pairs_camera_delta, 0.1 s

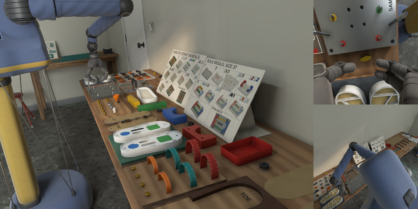R -445 -177 2054, 10 94 31, -99 13 -10, 47, tips 0 -36 159, 15 34 160, -15 34 160. Base. Camera 474, -9 -94 -32

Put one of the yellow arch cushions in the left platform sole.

position x=+1 y=+5 z=+2 rotation rx=+0.0 ry=+0.0 rz=-0.1 grip=+1 thumb thumb_x=+0 thumb_y=+0 thumb_z=+1 index index_x=+0 index_y=+0 index_z=+0 middle middle_x=+0 middle_y=+0 middle_z=+0 | base forward=+0 left=+0 turn_left=+0.0
